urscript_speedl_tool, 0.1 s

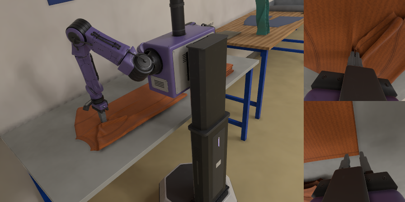R -122 700 1561, 0 100 0, -69 0 72, 32. L -375 734 1114, 0 100 0, 70 0 -71, 2. Base. Camera 1557, -6 50 86, 99 13 0

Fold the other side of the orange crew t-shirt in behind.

speedl(in_tool([0.000, 0.000, 0.000, 0.00, 0.00, 0.00]), a=5) # right
rq_move(167) # right
speedl(in_tool([0.000, -0.014, -0.041, 0.00, 0.00, 0.00]), a=5) # left
rq_move(249) # left
set_base([0.000, 0.000, 0.00])
